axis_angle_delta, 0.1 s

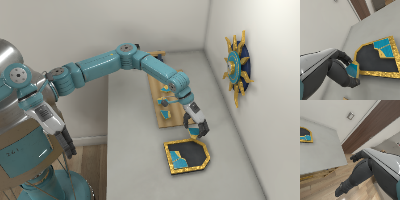R 404 66 319, 0 0 -100, 100 0 0, 96, tips 15 -12 123, 21 106 124, 4 106 125. L 549 547 71, 0 0 -100, -100 -7 0, 54, tips 15 -12 125, 24 -81 125, 7 -81 125. Camera 947 -83 966, -52 49 -70, 71 71 -2

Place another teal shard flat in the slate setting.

right position: 0.0 0.0 0.0; rotation: 0.50 0.46 -0.74 0.1
left position: 2.4 -1.7 -0.5; rotation: 0.00 0.00 -1.00 16.5; gripper: 4.0; thumb: 0.1 -0.7 -0.1; index: 0.0 0.2 0.0; middle: 0.0 0.4 -0.1
